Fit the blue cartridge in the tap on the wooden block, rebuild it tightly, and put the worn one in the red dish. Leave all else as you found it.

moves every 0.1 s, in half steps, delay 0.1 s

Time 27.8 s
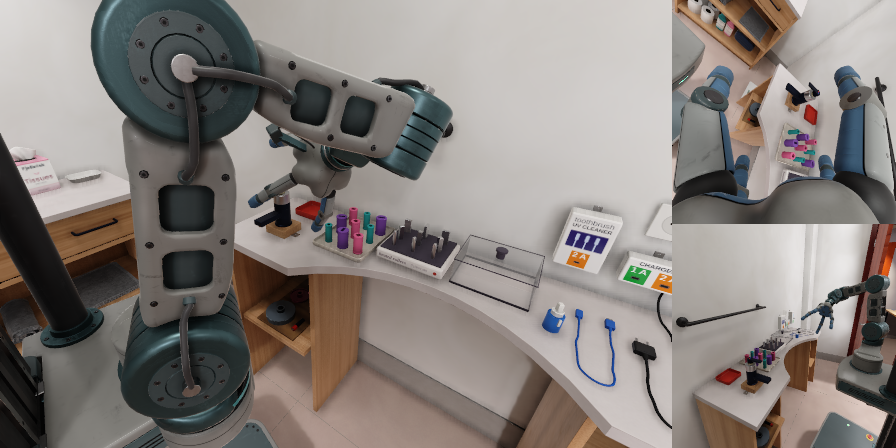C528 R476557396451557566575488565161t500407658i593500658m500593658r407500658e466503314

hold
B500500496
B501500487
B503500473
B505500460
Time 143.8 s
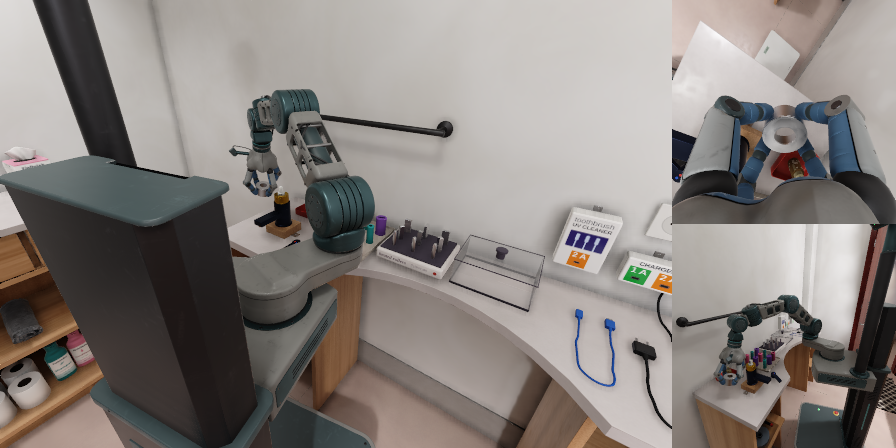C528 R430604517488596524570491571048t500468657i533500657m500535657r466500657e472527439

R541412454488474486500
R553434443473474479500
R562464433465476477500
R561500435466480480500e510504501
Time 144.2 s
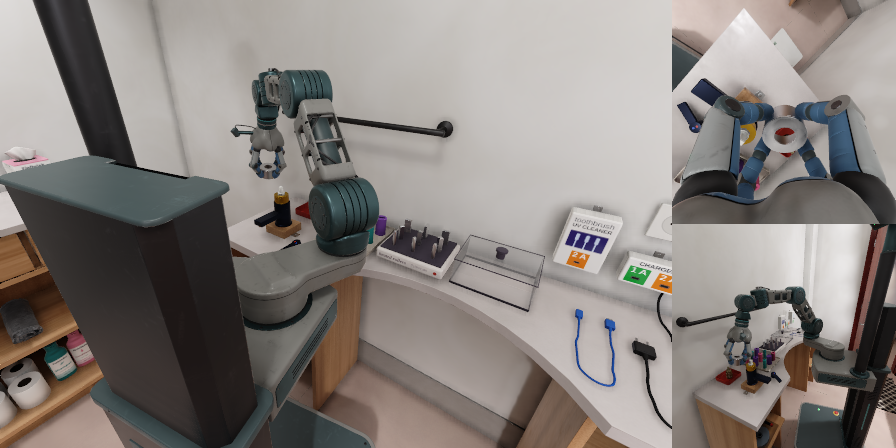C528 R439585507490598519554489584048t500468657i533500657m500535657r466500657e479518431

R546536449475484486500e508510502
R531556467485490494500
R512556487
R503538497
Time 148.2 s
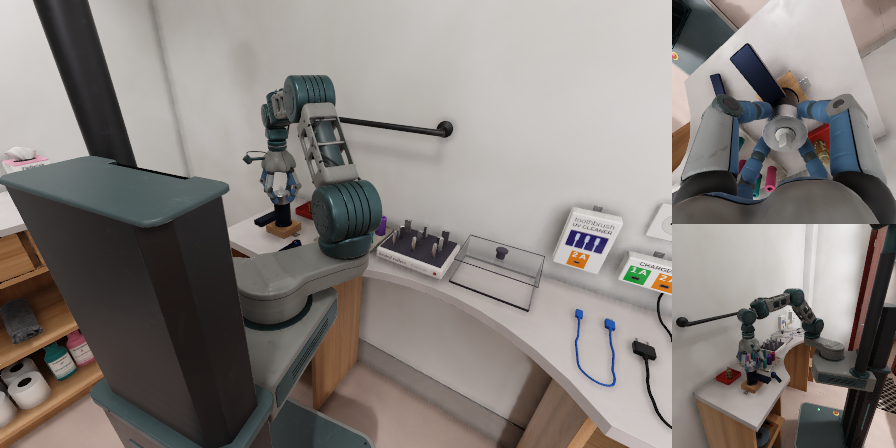C528 R449605494500600500542500591055t500465657i537500657m500539657r463500657e480521431

Rt500492500i507500500m500505500r494500500
Ri503500500
R500490500m500499500
R500472500
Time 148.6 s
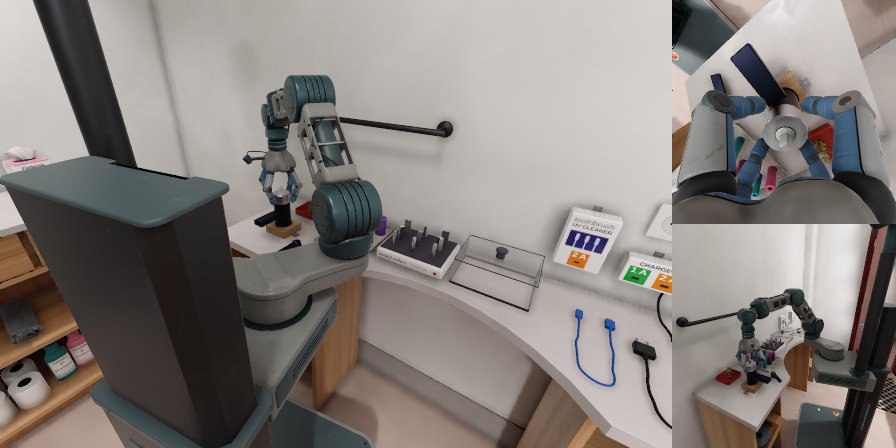C528 R450604494500600500542500591071t500455657i545500657m500545657r456500657e480521431

R500454500
R501442498502498501500
R505446483506496502500
R511462457514494502500
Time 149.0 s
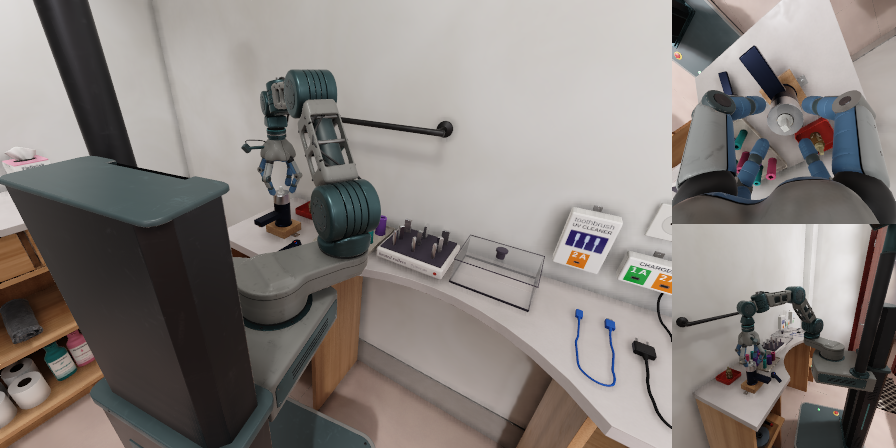C528 R450594494500600501542499591071t500455657i545500657m500545657r456500657e481518430

R518490432524492505500t500500501
R523518417531490509500
R526542414527488506500e538474380
R524558420517484499500
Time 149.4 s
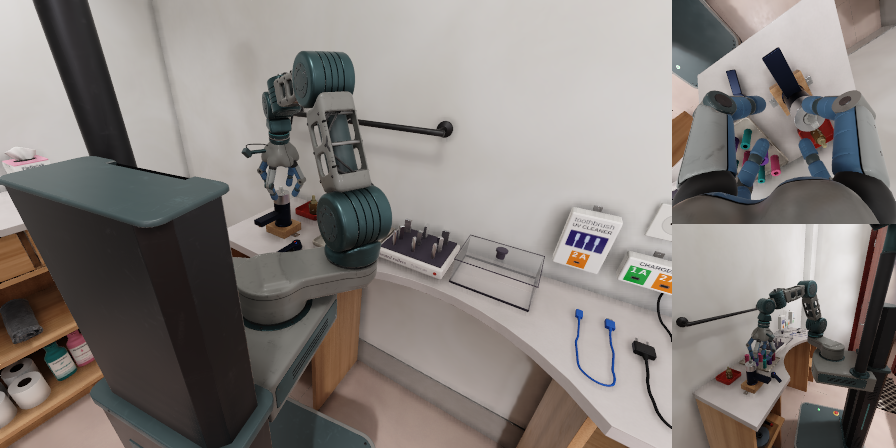C528 R454594480494598519536484592071t500455658i545500657m500545657r456500657e489510410

R521570429506484487500
R521578444493488475500
R519582456485490466500
R517586470484492464500
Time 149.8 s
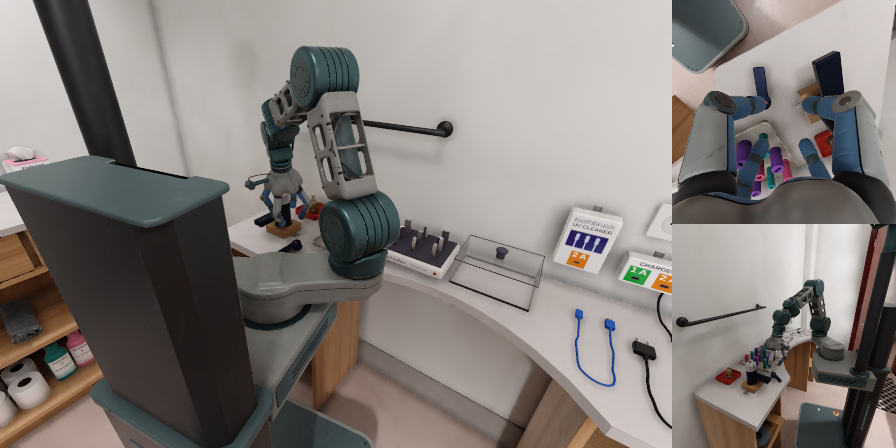C528 R458607467502597522526478594071t500455658i545500657m500545657r456500657e489509398

R516576482488494471500
R512554493494498486500
R507532498497498495500
R504514501
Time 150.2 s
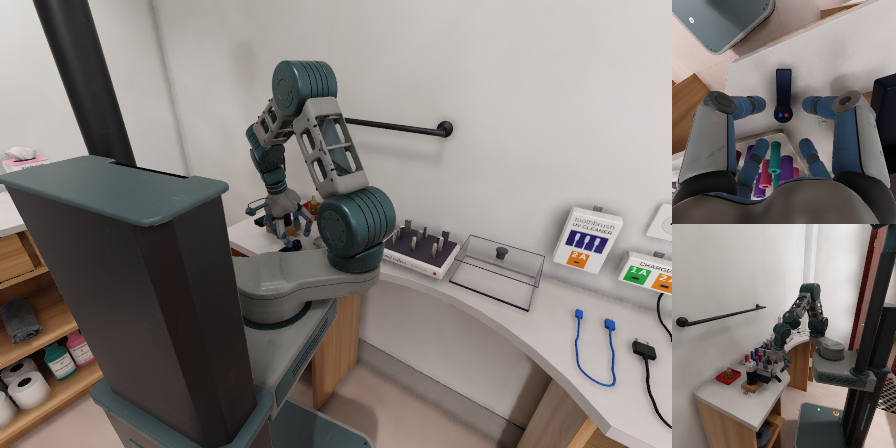C528 R463624462520597514517482597071t500455658i545500657m500545657r456500657e480514407

hold
hold
hold
R502512501t500506500i496500501m500495500r504500501
R503526503500502500500
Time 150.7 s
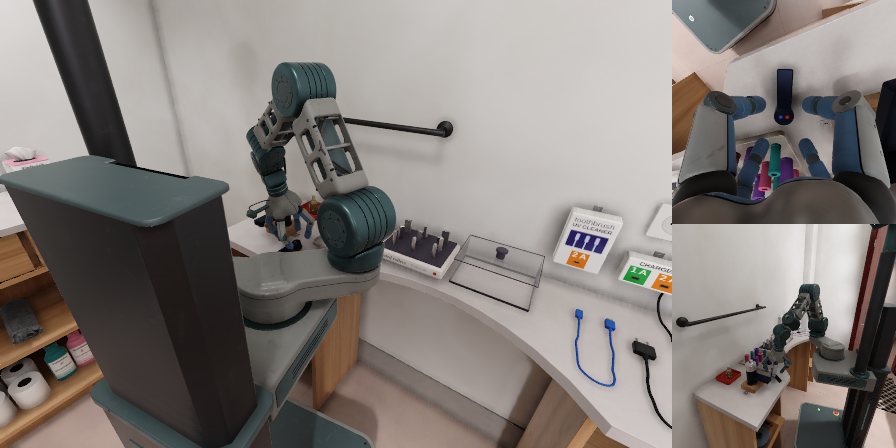C528 R463625463520597514517482597071t500455658i545500657m500545657r456500657e480515409

R505532504t500506500i496500500m500495500r504500500
R505530504t500502500m500498500
R506526502t500506498i491500498m500492498r509500498
R503520503t500501500i497500500m500498500r502500500
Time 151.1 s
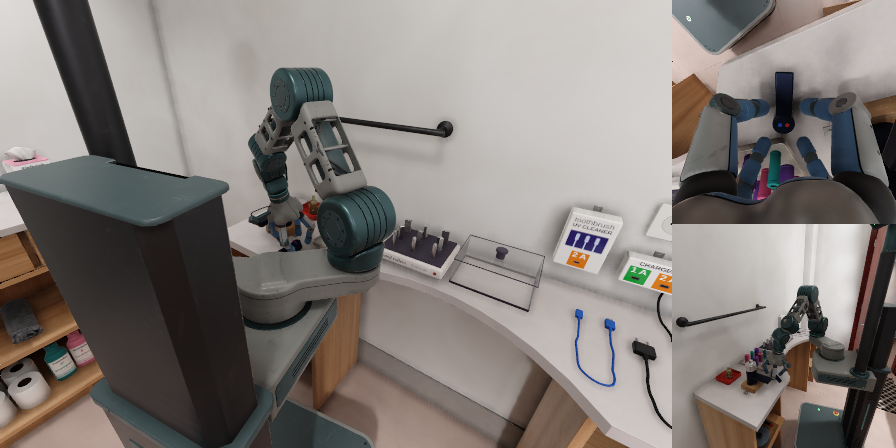C528 R464631463521597514518483597059t500461658i541500658m500540657r460500658e478517412

hold
R502502501m500502501
Rt500498500
Rt500498500
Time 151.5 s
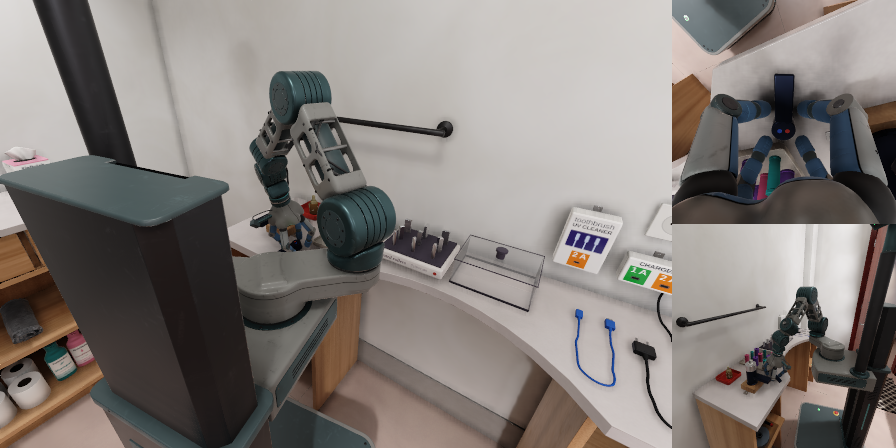C528 R464633464520597514517482597055t500464657i537500657m500537657r462500657e477518413

Rt500504500i496500500m500495500r505500500
hold
Ri495500500
Rt500505500i495500500m500495500r505500500
